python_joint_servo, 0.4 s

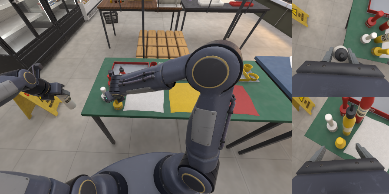R joints -37 33 3 105 -52 34 57, 474 54 136, 49 17 -85, 33 -94 0, 100. L joints 9 11 -1 101 -15 38 -12, 516 320 182, 48 -6 -88, -12 -99 0, 45. Torso joints 443. Base. Head -13 52. Camera 46 -15 650, 60 -14 -79, -22 -98 0
right.servo_j([-0.650, 0.573, 0.049, 1.840, -0.906, 0.588, 0.993])
right.gripper.move(0.100)
left.servo_j([0.160, 0.185, -0.010, 1.761, -0.267, 0.664, -0.210])
left.gripper.move(0.045)
torso.move(0.443)
base.move(0.000, 0.000, 0.000)
head.move(-0.222, 0.907)

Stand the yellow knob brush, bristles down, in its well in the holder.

right.servo_j([-0.646, 0.699, -0.008, 1.788, -0.968, 0.498, 1.042])
left.servo_j([0.160, 0.183, -0.009, 1.761, -0.267, 0.665, -0.210])
left.gripper.move(0.042)
